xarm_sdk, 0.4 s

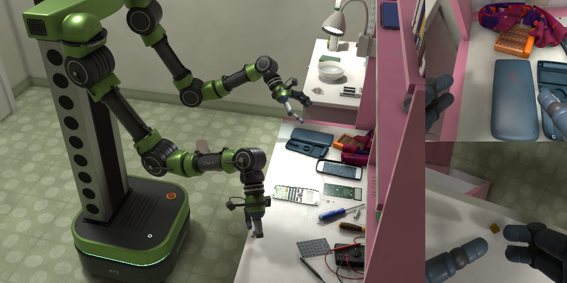R 670 -414 21, 2 -3 -100, -43 90 -3, 15, tips 0 -17 129, 12 15 131, -12 16 130. L 739 193 97, 79 -2 -61, -11 -99 -10, 94, tips 0 56 146, 12 -55 147, -12 -55 147. Camera 843 -1366 1064, -24 77 -59, 96 28 -3
right.set_servo_cartesian([669.9, -414.5, 21.0, -178.0, 0.1, -154.7])
right.set_gripper_position(101)
right.move_thumb(0.0, -16.6, 129.0)
right.move_index(11.5, 15.3, 130.7)
right.move_middle(-11.5, 15.7, 130.3)
left.set_servo_cartesian([739.2, 193.2, 96.7, -170.5, -51.8, -13.6])
left.set_gripper_position(631)
left.move_thumb(0.0, 55.7, 145.6)
left.move_index(11.5, -54.9, 146.8)
left.move_middle(-11.5, -55.0, 146.8)

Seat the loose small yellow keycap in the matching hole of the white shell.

right.set_servo_cartesian([670.8, -414.4, 12.2, -178.0, 0.1, -154.9])
right.set_gripper_position(102)
right.move_thumb(0.0, -16.8, 129.1)
right.move_index(11.5, 15.7, 130.8)
right.move_middle(-11.5, 15.8, 130.4)
left.set_servo_cartesian([739.1, 193.4, 96.8, -170.6, -51.8, -13.5])
left.set_gripper_position(629)
left.move_thumb(0.0, 56.0, 145.5)
left.move_index(11.5, -54.5, 146.4)
left.move_middle(-11.5, -54.5, 146.4)
